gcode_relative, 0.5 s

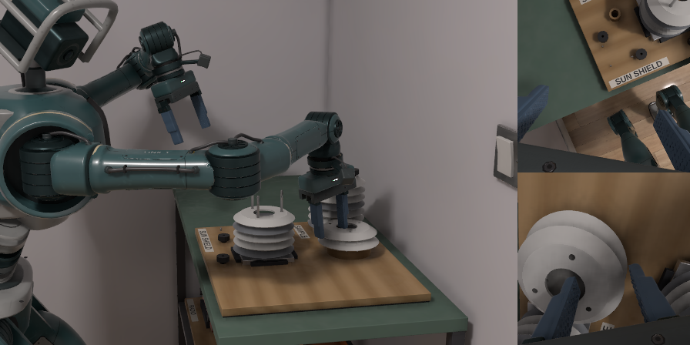R 586 -127 79, 13 5 -99, -92 -38 -14, 52. L 345 116 240, 32 -12 -94, -63 -77 -11, 110. Base. Camera 77 -1545 582, 24 94 -25, 97 -24 0

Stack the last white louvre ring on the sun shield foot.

T1 G91 G1 X0.5 Y1.1 Z-5.3 A0.0 B0.0 C0.0 S27.4
